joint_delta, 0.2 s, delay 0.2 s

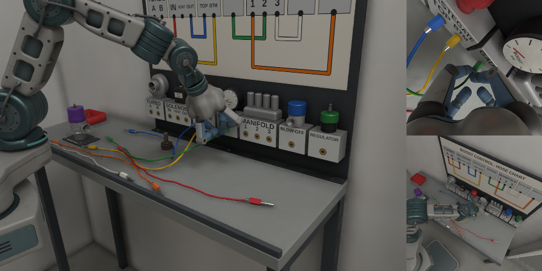R joints -38 74 23 102 -22 30 55, 650 -95 91, 49 4 -87, 22 -97 9, 20, tips 0 -19 161, 0 0 150, 0 20 124, -21 0 124. Torso joints 561. Base. Camera 60 -771 431, 57 74 -36, 78 -63 -5

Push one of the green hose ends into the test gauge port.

R498503497504501498501508t500491498i505500504m500501501r500500499
